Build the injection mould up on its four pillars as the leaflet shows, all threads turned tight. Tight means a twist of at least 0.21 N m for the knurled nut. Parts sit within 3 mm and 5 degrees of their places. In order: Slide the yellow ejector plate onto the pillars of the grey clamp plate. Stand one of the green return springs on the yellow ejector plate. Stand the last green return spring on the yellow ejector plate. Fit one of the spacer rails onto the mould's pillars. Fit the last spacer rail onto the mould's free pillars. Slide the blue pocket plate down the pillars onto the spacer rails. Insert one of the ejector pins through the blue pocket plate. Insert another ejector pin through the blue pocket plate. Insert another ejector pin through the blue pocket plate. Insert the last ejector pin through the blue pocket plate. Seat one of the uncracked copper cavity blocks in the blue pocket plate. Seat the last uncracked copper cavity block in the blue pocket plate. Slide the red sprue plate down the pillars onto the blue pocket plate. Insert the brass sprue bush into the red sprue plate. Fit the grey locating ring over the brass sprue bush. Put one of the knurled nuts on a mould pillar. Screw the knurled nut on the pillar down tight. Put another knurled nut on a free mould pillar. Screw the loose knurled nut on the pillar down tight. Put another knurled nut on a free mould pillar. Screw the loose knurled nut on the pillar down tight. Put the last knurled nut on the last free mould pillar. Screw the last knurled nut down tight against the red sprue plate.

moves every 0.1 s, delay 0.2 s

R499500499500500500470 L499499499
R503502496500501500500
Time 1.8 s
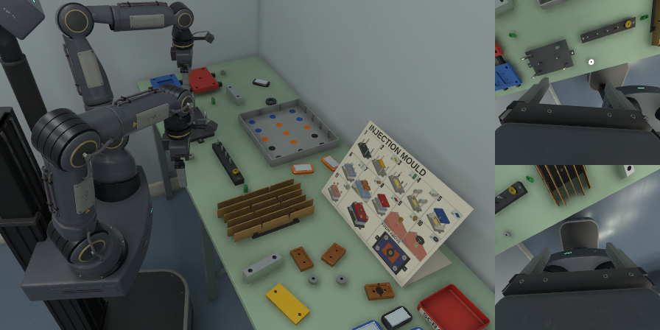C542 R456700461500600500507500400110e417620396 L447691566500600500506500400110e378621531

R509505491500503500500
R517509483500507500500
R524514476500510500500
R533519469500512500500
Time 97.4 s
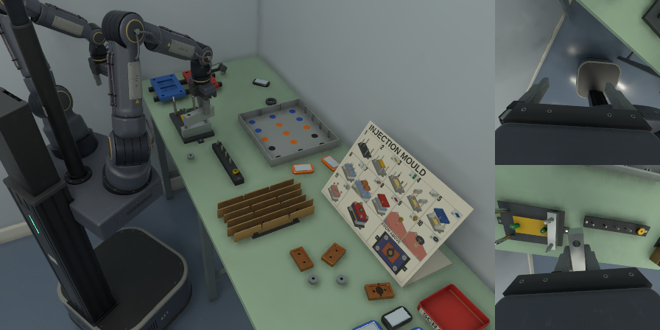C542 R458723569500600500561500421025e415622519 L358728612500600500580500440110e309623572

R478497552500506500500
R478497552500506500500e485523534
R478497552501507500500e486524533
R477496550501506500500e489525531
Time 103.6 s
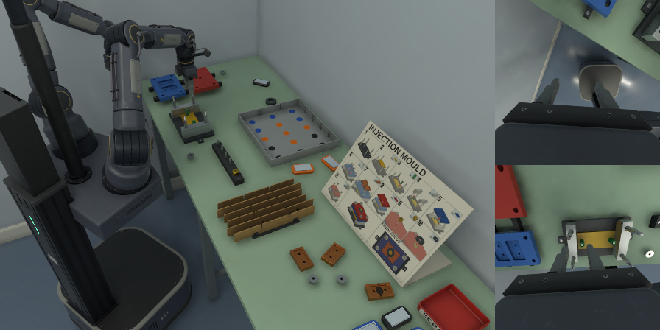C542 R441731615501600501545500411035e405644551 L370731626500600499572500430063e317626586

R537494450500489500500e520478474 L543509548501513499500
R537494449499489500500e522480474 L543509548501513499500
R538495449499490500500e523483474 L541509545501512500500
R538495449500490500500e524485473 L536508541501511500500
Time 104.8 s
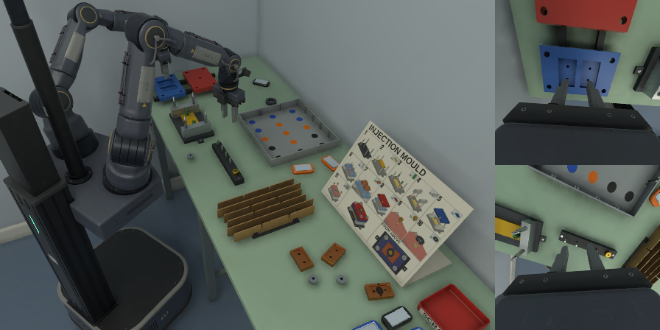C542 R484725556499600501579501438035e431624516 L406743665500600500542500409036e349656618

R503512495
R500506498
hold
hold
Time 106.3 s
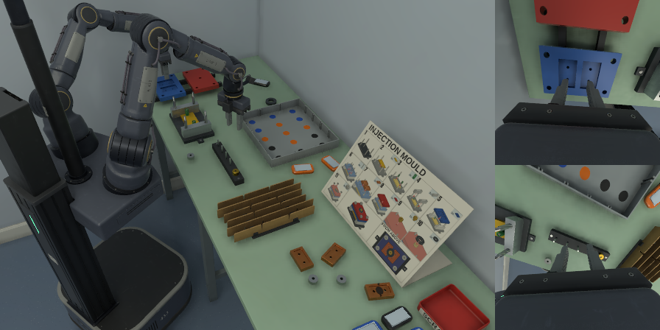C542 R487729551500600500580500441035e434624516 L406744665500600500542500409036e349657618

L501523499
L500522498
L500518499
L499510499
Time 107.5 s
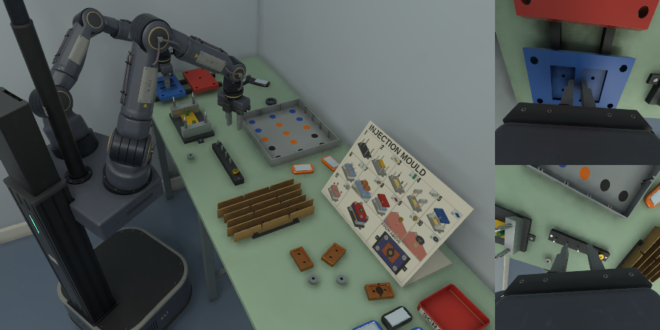C542 R487729551500600500580500441035e434624516 L406757664500600500542500409013e352662621

hold
L500492499
L500483499
L501470498500500499500
L503461495
L507455488
L512456482
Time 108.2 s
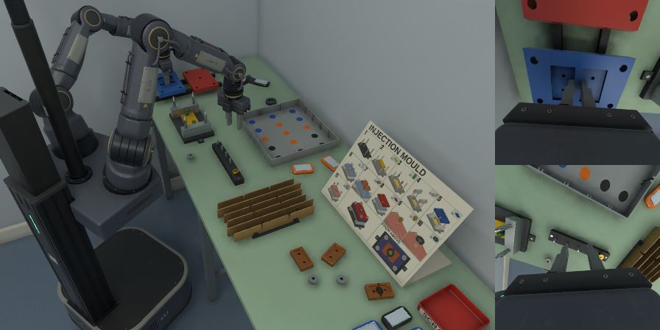C542 R487729551500600500580500441035e434624516 L406750664500600499542499409013e351660619

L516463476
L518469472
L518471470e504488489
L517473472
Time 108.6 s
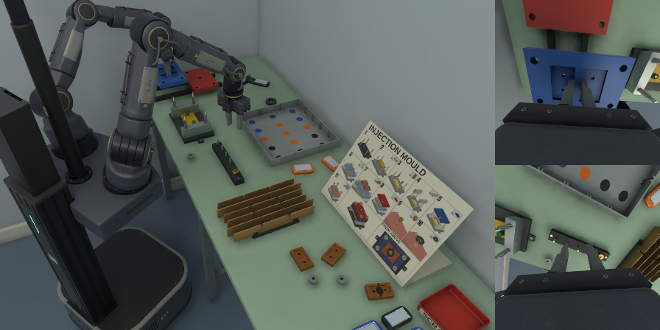C542 R487729551500600500580500441035e434624516 L412735656500600500542500409013e350651614

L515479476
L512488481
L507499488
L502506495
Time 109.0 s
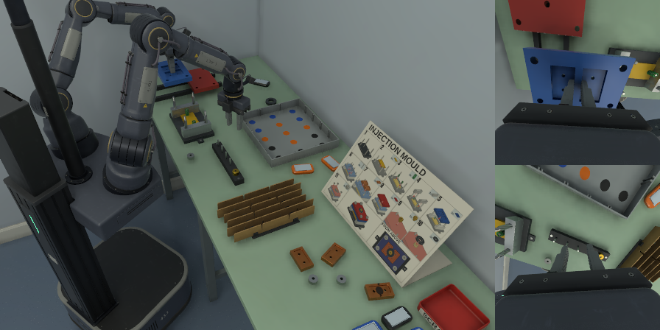C542 R487729551500600500580500441035e434625516 L419726645500600500542500409013e352646609

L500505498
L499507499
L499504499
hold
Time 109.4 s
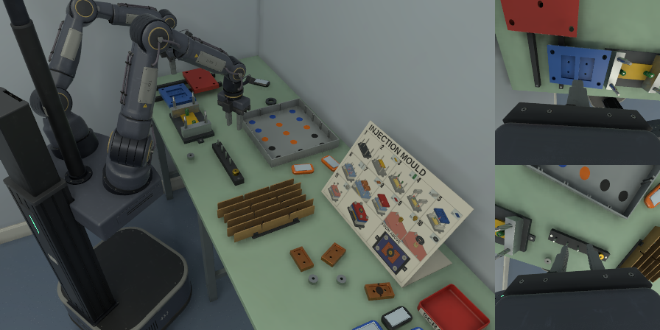C542 R487729551500600500580500441035e434625516 L420728643500600500542500409000e353646608

hold
L499508500498500499536
L499518501497500498500
L498527502495499498500
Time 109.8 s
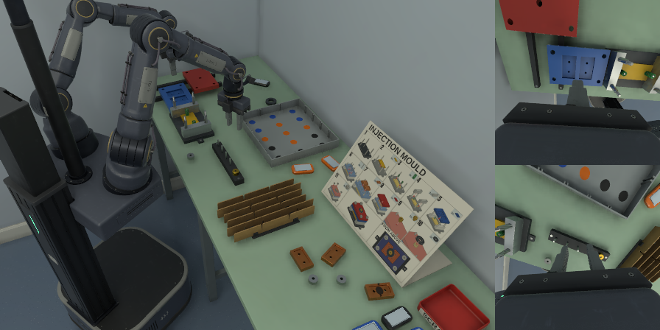C542 R487729551500600500580500441035e434625516 L420729643500600500542500409000e353646609

L498529502494499498500
L498527502495500498500
L499521501496500498500
L499511500
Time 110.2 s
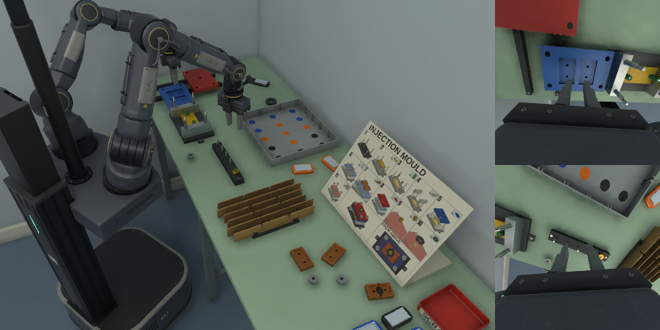C542 R487729551500600500580500441035e434625516 L420740644503600492542491410029e354652613

hold
hold
hold
hold
hold
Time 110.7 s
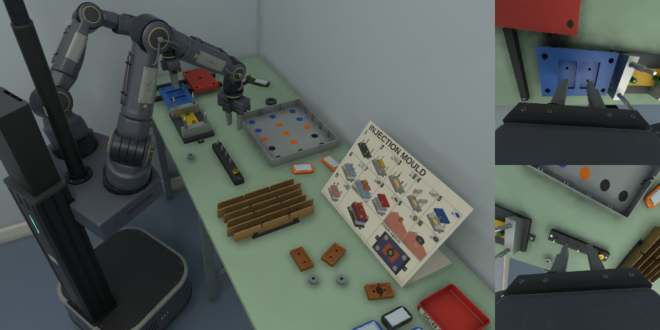C542 R487729551500600500580500441035e434625516 L419745645504599490542489410036e354655615

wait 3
L500504498503500501500
L500510497506500502500
L501515495508500504500
L501518496509500504500
L502517496507500503500
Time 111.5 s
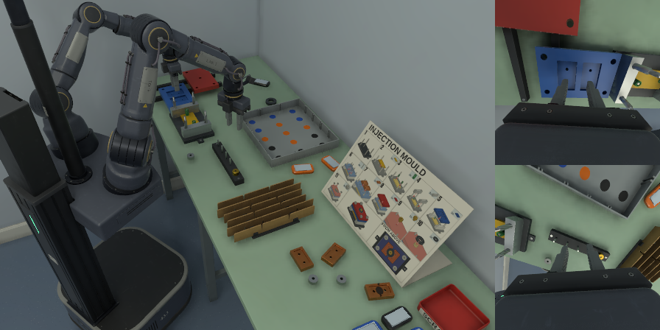C542 R487729551500600500580500441035e434625516 L420748644502600495542494410036e355655615

L500515498504500502500
L499514499
L498512500
L499507500
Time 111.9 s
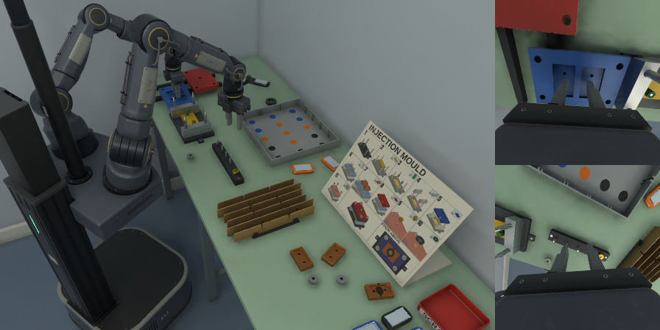C542 R487729551500600500580500441035e434625516 L420755643498600503542504409036e360655613

hold
L500500499500500500464
hold
hold
hold
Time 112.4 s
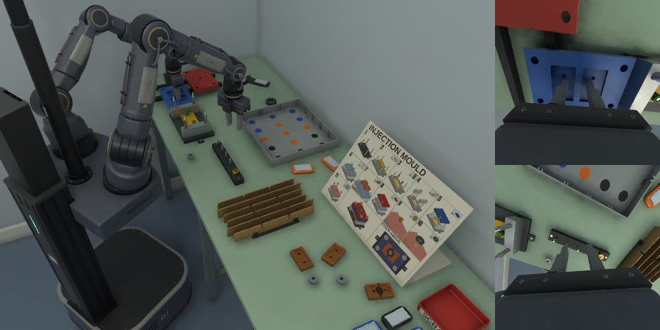C542 R487729551500600500580500441035e434625516 L420757643498600503542504409036e361656613

hold
hold
hold
hold
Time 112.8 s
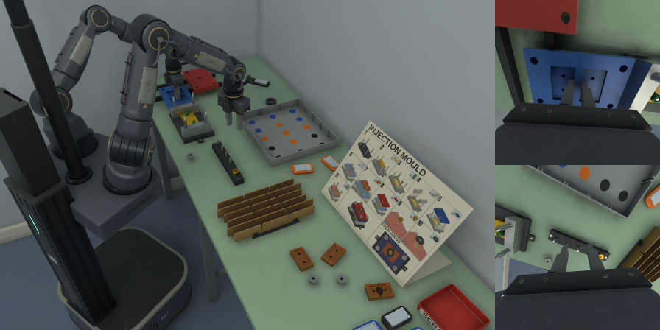C542 R487729551500600500580500441035e434625516 L420757643498600503542504409013e361657613

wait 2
L499496499500500499500
L499492499499500499500
L500487499498500499500
L500484499
L500484499499500498500
L500484499
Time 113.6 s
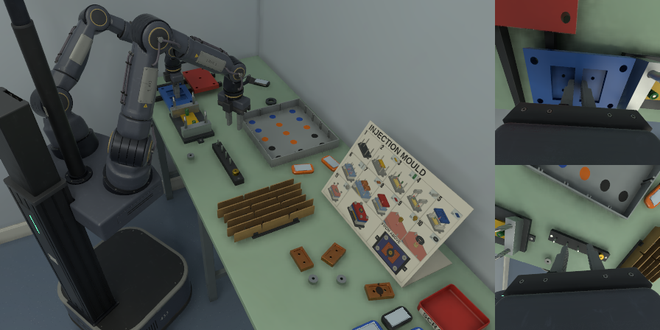C542 R487729551500600500580500441035e434625516 L420755643499600501542501409013e360656613

L500487500
hold
L500496499
hold
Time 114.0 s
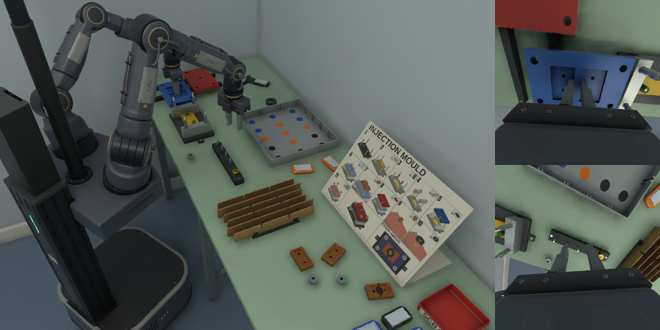C542 R487729551500600500580500441035e434625516 L420751643500600500542500409013e358654613

L499495499
L499490499
L499483499
L500476499
L500470499
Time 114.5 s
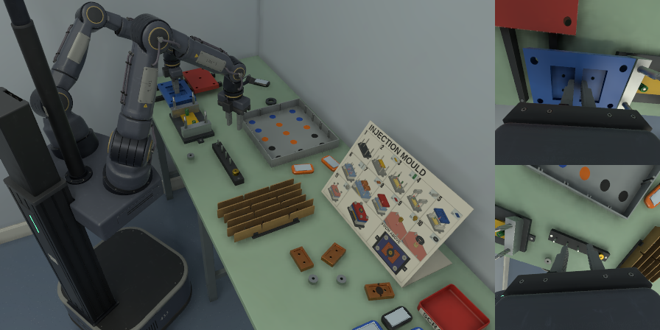C542 R487729551500600500580500441035e434625516 L420750643500600500542500409013e358653613

L500466500
L499463499
L499466499
L500470499
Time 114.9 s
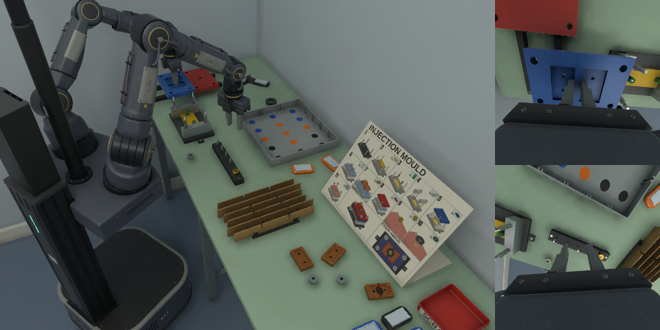C542 R487729551500600500580500441035e434625516 L420738643500600500542500409013e356649610

L499477501
L498483501
L498493501
L499501500500501500500
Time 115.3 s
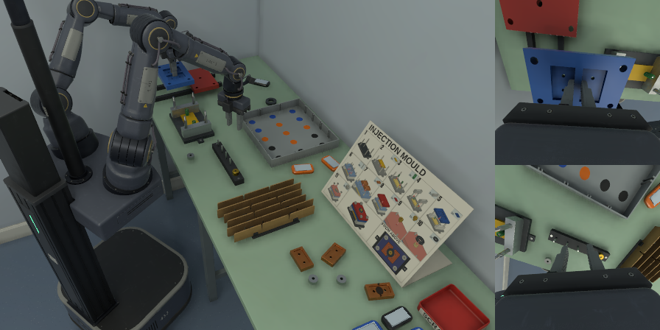C542 R487729551500600500580500441035e434625516 L420728643500600500542500409013e354646608

L499503499
hold
hold
hold
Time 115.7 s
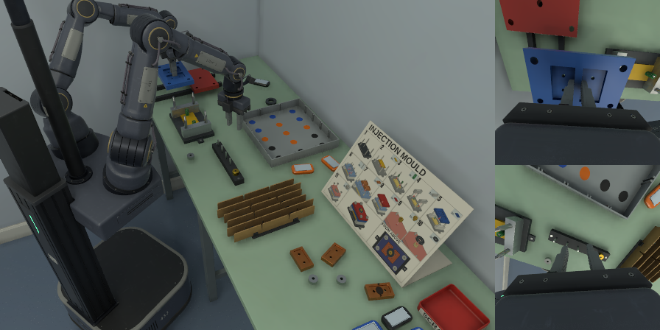C542 R487729551500600500580500441035e434625516 L420729643500600500542500409013e354646608

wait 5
L503497493e501502502
L506497485
L510496477
L513495471
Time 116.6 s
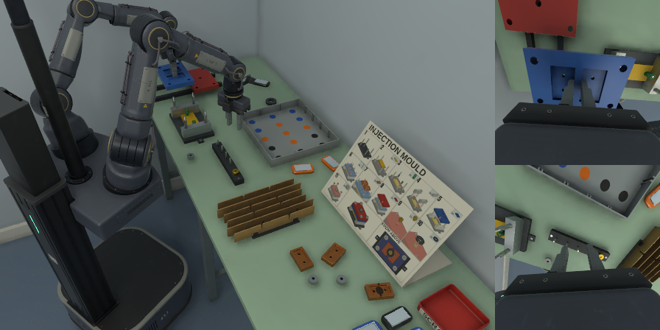C542 R487729551500600500580500441035e434625516 L421729642500600500542500409013e354646608

L515496467
L515497466
L515496466
L516496465
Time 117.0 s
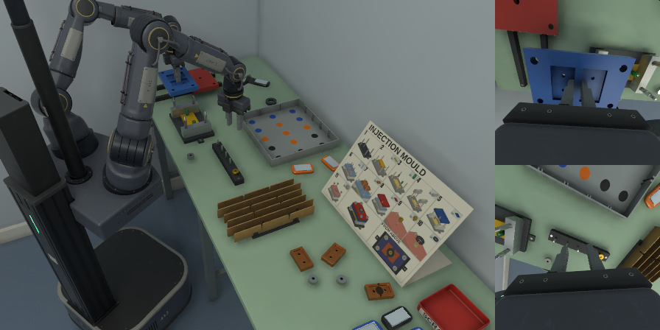C542 R487729551500600500580500441035e434624516 L426729630500600500542500409013e356644605

L516496465499501500500
L516496465
L515496465
L514496467
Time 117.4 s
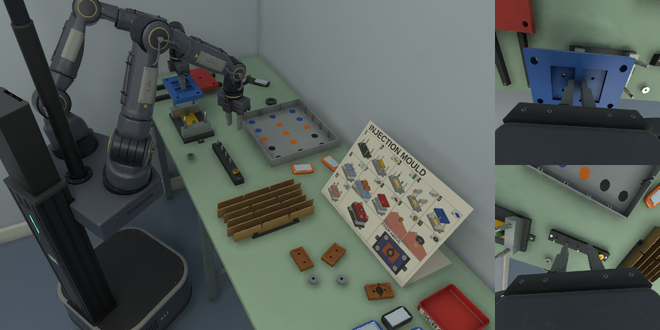C542 R488729551500600500580500441035e434625516 L433729616500600500541500409013e361642600

L512497471
L510499477
L506504486
L502509494
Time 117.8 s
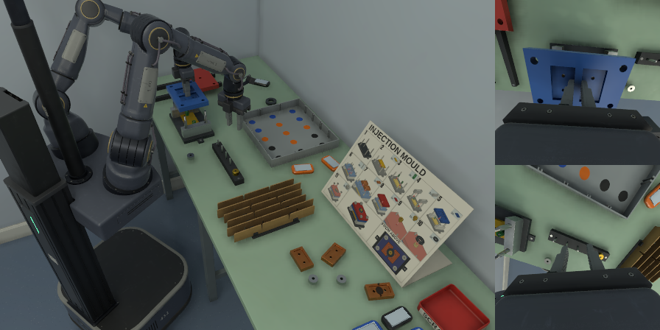C542 R488729551500600500580500441035e434625516 L439729603500600500541500409013e366641596

L499511499
L498509499
L499503499
hold
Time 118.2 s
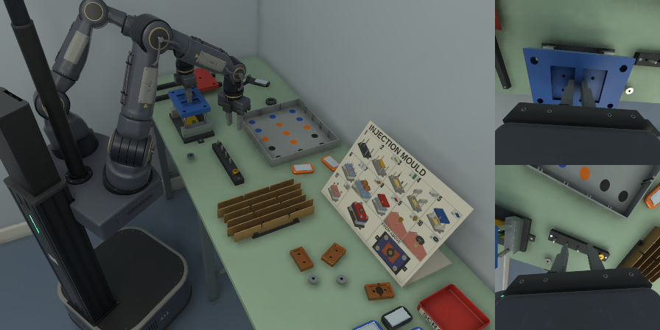C542 R488729551500600500580500441035e434625516 L440734600500600499541500409013e369642595

L499496500
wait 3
L499501499
L499507499
L499514500
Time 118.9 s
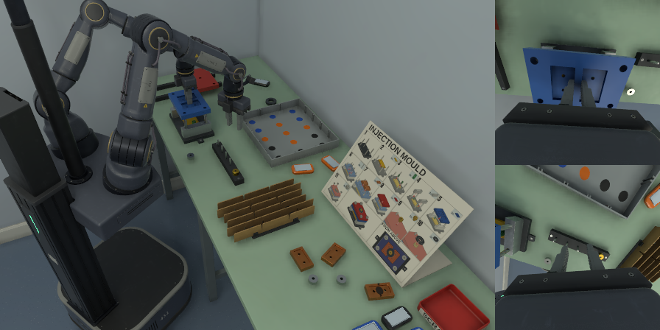C542 R488729551500600500580500441035e434625516 L440735600500600500541500409013e369643596

L499517500
L499516500
L500513499
L500510499
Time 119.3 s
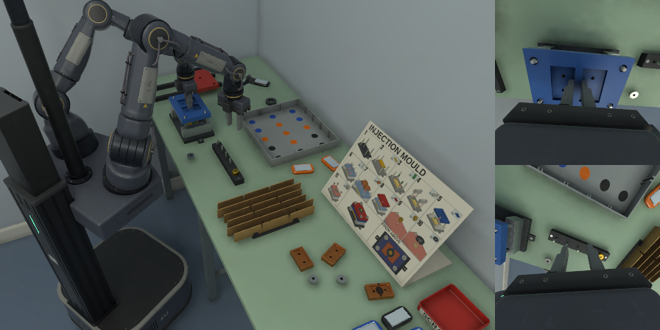C542 R487729551500600500580500441035e434625516 L440742600500600500541500409013e371645596

L500507499
L500503500
hold
hold
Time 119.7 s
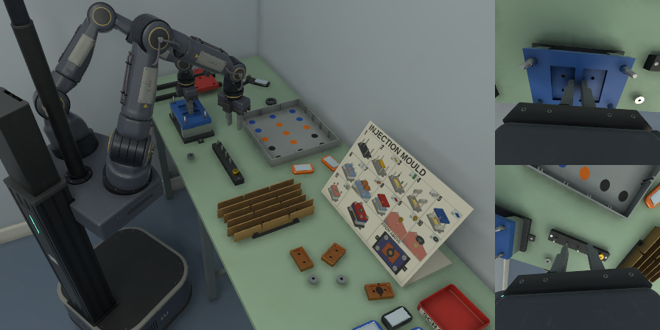C542 R488729551500600500580500441035e434625516 L440748600500600499541500409013e373647597

L500501500500500500517
hold
hold
hold
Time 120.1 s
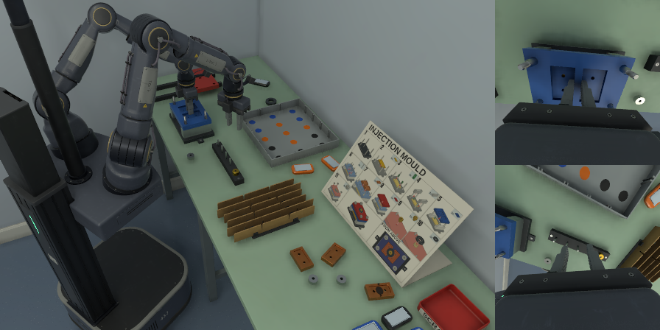C542 R487729551500600500580500441035e434625516 L440748600500600500541500409013e374648597

hold
hold
L498496500
L498488500
R495500501500498500490 L497477500e491493500
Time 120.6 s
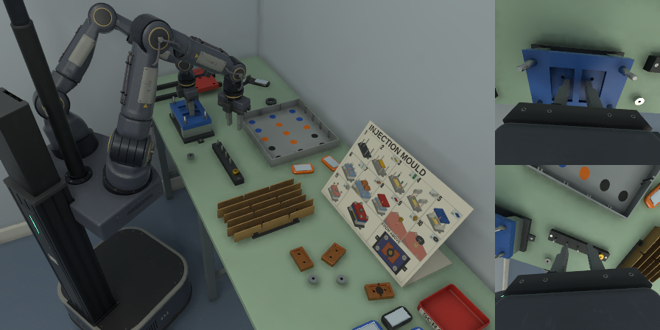C542 R488729551500600500580500441035e434625516 L441748600500600500541500409030e374648597

R489502504500495500500 L495467500500499500500e487489498
R481505508500491500500 L489463504500498500500e481485497
R472508512500488500500 L479466509500496500500e475483498
R468511514500486500500 L467475516500493500500
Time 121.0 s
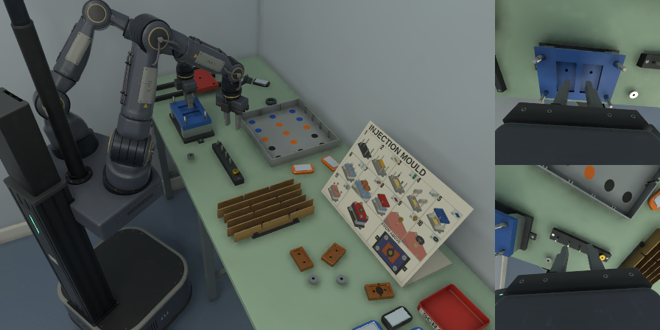C542 R485730553500600500583500444035e433624516 L440738601500600500542500409030e370645597

R469513514500486500500 L456485522500491500500
R477515511500489500500 L448492526500489500500
R487516505500494500500 L445494527500488500500
R495512501 L446495527500488501500
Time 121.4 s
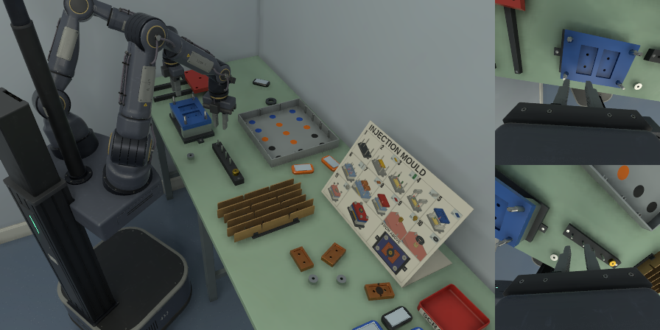C542 R473735559500600500592500462025e430624518 L425729608500600500551500414030e357637596

R498506499 L445495527500488501500
R500501499 L445495527500489500500
L444494527500489500500
L447495526500489500500
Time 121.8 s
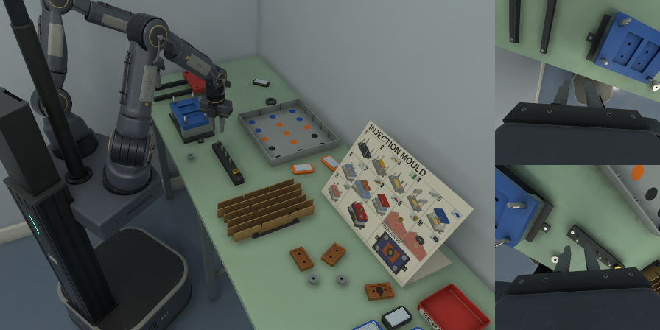C542 R471740559500600500594500465025e431626521 L402727620500600500566500424030e340631595

L450495524500489501500
L456497522500490501500
L466501516500493500500
L477506511500495500500
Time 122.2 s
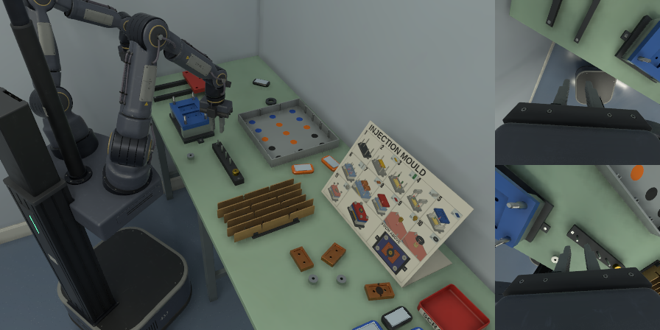C542 R471740559500600500594500465025e431626521 L381725632500600500577500436030e326628591

L488511505
L496511502
L499506500
hold
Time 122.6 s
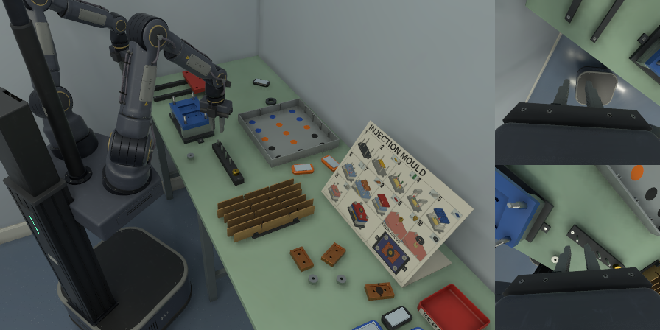C542 R471740559500600500593500465025e431626521 L373728636500600499580499440030e323628591

hold
hold
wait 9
R500507500
R500516500
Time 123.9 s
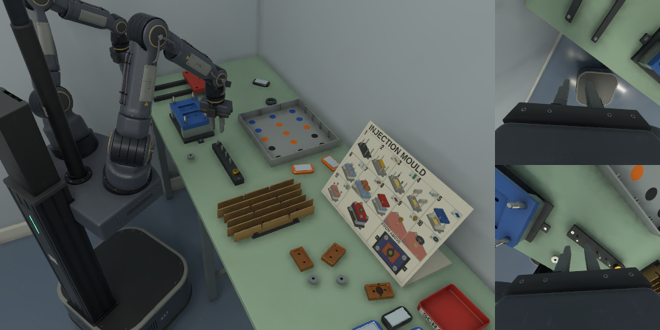C542 R471740559500600500593500465025e431626521 L373729636500600500580499440030e323629591

R499523499 L500499499
R499524499
R500522499501499499500
R500517499
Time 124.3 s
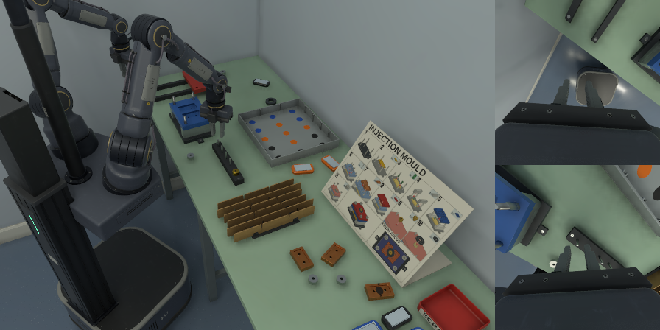C542 R471747560500600500593500464025e433628525 L373729636500600500580499440030e323629591

R499510499
R500503499500500500500
hold
hold
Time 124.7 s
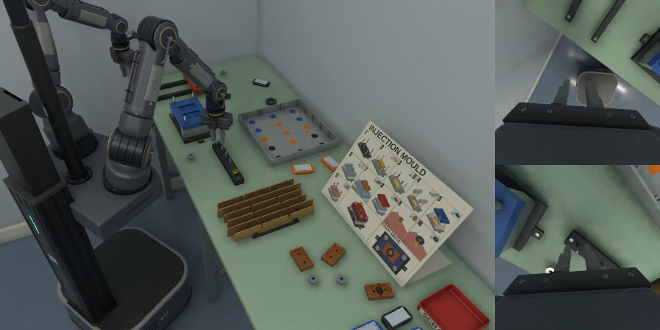C542 R471753560501600500594500465025e435631529 L373729636500600500580499440030e323629591

R500499500500500500474
hold
hold
hold
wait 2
